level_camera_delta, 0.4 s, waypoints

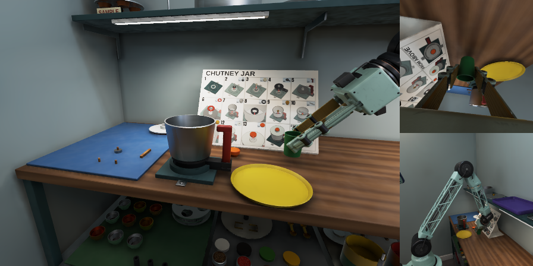R 281 195 549, -66 73 17, -23 2 -97, 50. Camera 266, 0 30 95, 100 -1 0

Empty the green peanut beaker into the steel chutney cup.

R444430475508490476491
